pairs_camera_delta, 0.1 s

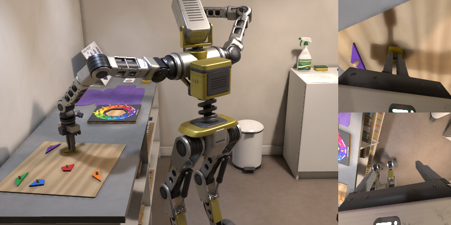R 141 -379 2264, 3 94 35, 83 -22 51, 110. L -455 162 1795, 3 94 35, 76 21 -62, 11. Base. Camera 794, -3 -94 -35

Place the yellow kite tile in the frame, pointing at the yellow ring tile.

R: position x=+0 y=+0 z=+0 | L: position x=+0 y=-5 z=-2 rotation rx=+0.0 ry=+0.1 rz=+0.0 grip=-11 | base forward=+0 left=+0 turn_left=+0.0
